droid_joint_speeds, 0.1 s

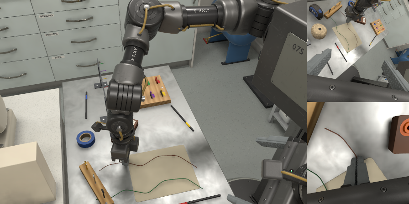R joints 98 16 -122 82 -61 12 11, 582 -180 894, 0 0 -100, -55 -83 0, 2. L joints 99 53 -63 123 -64 28 -50, 445 151 1219, 7 -73 -68, -79 -46 41, 110. Torso joints 759. Camera 723 331 1665, -31 -65 -70, -91 42 0

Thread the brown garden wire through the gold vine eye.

[0.13, 0.03, 0.06, 0.09, -0.09, 0.07, 0.03, 0.96, 0.00, 0.00, 0.00, 0.01, 0.00, 0.00, 0.01, 0.00, 0.000]
